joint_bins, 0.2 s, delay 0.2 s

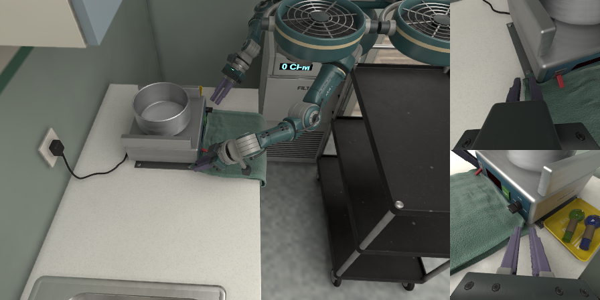R joints 68 2 -90 82 -151 45 51, 424 170 953, 54 60 -59, 74 -67 1, 16. L joints 38 48 11 50 62 -74 -51, 459 477 952, 67 -19 -72, -25 -97 2, 16. Torso joints 583. Camera 338 1072 1796, 4 -62 -79, -100 -5 0

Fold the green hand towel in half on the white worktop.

128 130 129 132 128 130 129 63 117 134 137 141 134 123 125 62 128
